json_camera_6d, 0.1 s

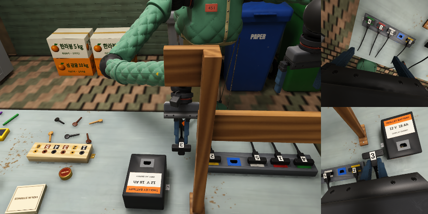R 67 105 771, 0 99 14, -100 -1 9, 17. L 406 -62 712, 5 78 62, -99 10 -5, 110. Camera 699, -4 -78 -62
{"right": {"position": [0.067, 0.105, 0.771], "rotation": [-0.088, 0.139, -0.986, -0.996, -0.013, 0.087], "gripper": 0.017}, "left": {"position": [0.406, -0.062, 0.712], "rotation": [0.106, 0.614, -0.782, -0.993, 0.102, -0.055], "gripper": 0.110}}

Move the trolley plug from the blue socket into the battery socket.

{"right": {"position": [0.011, 0.110, 0.767], "rotation": [-0.082, 0.136, -0.987, -0.997, -0.019, 0.080], "gripper": 0.000}, "left": {"position": [0.406, -0.062, 0.712], "rotation": [0.106, 0.614, -0.782, -0.993, 0.102, -0.054], "gripper": 0.110}}
